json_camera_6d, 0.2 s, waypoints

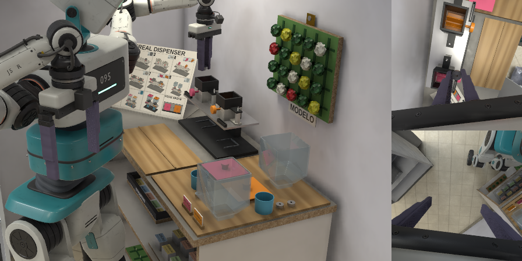R -254 60 1160, -2 91 40, 43 -36 83, 128. L 32 -242 2092, -1 92 40, -72 27 -64, 22. Base. Camera 908, 2 -92 -40
{"right": {"position": [-0.254, 0.060, 1.160], "rotation": [-0.902, -0.189, 0.387, 0.430, -0.357, 0.829], "gripper": 0.128}, "left": {"position": [0.032, -0.242, 2.092], "rotation": [0.696, 0.294, -0.655, -0.718, 0.268, -0.642], "gripper": 0.022}, "base": [0.000, 0.000, 0.000]}

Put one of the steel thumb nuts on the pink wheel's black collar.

{"right": {"position": [-0.253, 0.060, 1.160], "rotation": [-0.902, -0.189, 0.387, 0.430, -0.356, 0.829], "gripper": 0.128}, "left": {"position": [0.022, -0.273, 2.187], "rotation": [0.872, 0.210, -0.442, -0.489, 0.346, -0.800], "gripper": 0.000}, "base": [0.000, 0.000, 0.000]}
